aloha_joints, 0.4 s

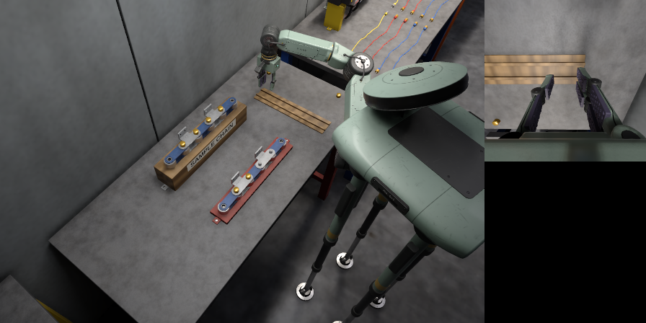R joints 50 105 -80 90 -74 100 -65, 753 -29 92, -1 0 -100, 95 30 -1, 40. Torso joints 598. Base. Camera -203 782 1259, 47 -33 -81, -58 -82 0
[0.878, 1.838, -1.392, 1.576, -1.289, 1.748, -1.126, 0.33, 0.598, 0.000, 0.000, 0.000]

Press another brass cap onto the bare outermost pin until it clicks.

[0.780, 1.813, -1.464, 1.211, -1.380, 1.757, -1.413, 0.33, 0.598, 0.000, 0.000, 0.000]
